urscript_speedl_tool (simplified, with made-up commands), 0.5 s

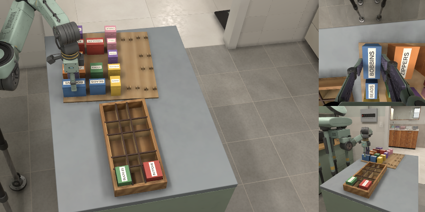R -238 1185 1098, 1 100 0, -14 0 99, 44. Base. Camera 2136, 6 76 64, 100 -8 0

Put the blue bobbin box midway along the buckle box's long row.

speedl(in_tool([0.000, -0.001, -0.051, 0.00, 0.00, 0.00]), a=5)
rq_move(180)
set_base([0.000, 0.000, 0.000])
